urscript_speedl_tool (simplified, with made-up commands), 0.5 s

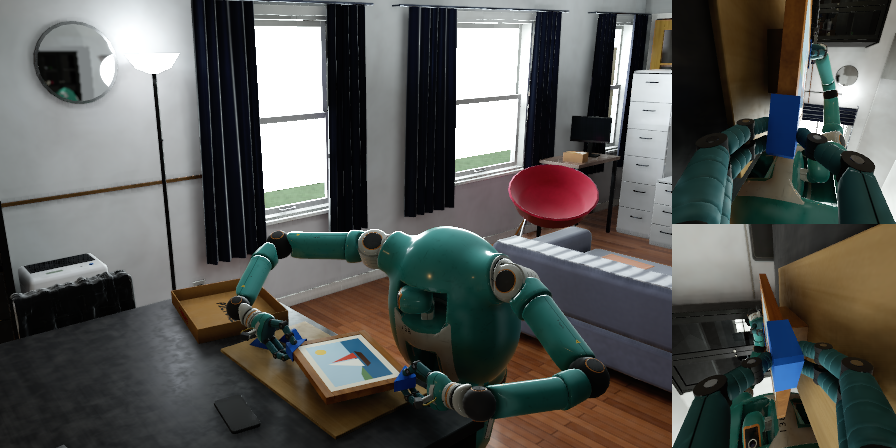R -136 793 1566, 72 22 -66, -16 98 15, 23, tips 0 -19 144, 12 21 146, -12 21 146. L 166 795 1375, -56 22 80, -12 -98 18, 23, tips 0 20 145, 12 -20 146, -12 -20 146. Base. Camera 1772, 0 27 96, 100 2 0

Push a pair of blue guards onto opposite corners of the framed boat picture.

right: speedl(in_tool([0.049, -0.008, 0.016, 0.00, -0.30, -0.06]), a=5)
right: rq_move(239)
right: set_thumb([0.000, 0.000, 0.000])
right: set_index([0.000, 0.000, 0.000])
right: set_middle([0.000, 0.000, 0.000])
left: speedl(in_tool([-0.043, 0.010, 0.023, 0.00, 0.28, -0.06]), a=5)
left: rq_move(239)
left: set_thumb([0.000, 0.000, 0.000])
left: set_index([0.000, 0.000, 0.000])
left: set_middle([0.000, 0.000, 0.000])
set_base([0.000, 0.000, 0.000])
